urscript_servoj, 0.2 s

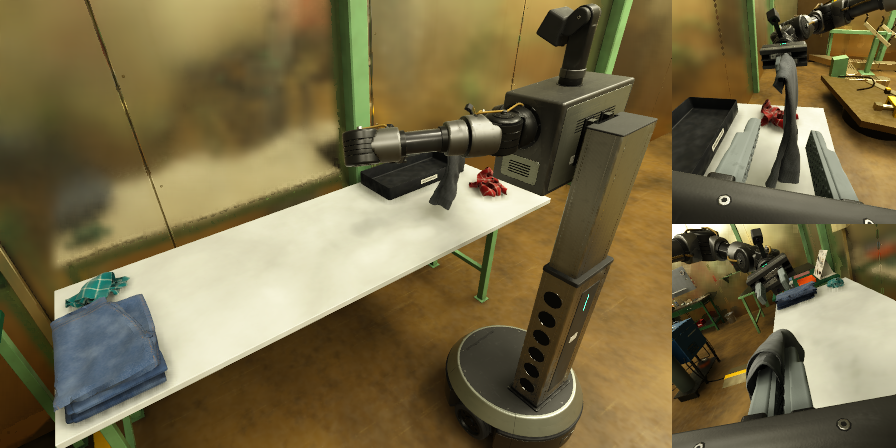R joints 63 44 -81 109 -13 23 -109, 487 -29 362, -1 99 -11, 99 -1 -13, 4. L joints 92 63 -119 110 3 40 -122, 478 193 380, 3 -98 -20, -98 1 -19, 44. Torso joints 876. Base. Camera -567 1183 964, 72 -43 -54, -55 -83 -7
servoj([1.0975, 0.7629, -1.4168, 1.8943, -0.2341, 0.4025, -1.9082]) # right
rq_move(246) # right
servoj([1.6095, 1.1065, -2.0719, 1.9244, 0.0590, 0.6984, -2.1326]) # left
rq_move(153) # left
set_torso([0.876])
set_base([0.000, 0.000, 0.0000])

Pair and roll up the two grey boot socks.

servoj([1.0605, 0.7667, -1.3806, 1.9116, -0.2420, 0.3674, -1.6806]) # right
rq_move(254) # right
servoj([1.5775, 1.0859, -2.0626, 1.9001, 0.0829, 0.7056, -2.1015]) # left
rq_move(157) # left
set_base([0.000, 0.000, -0.0005])
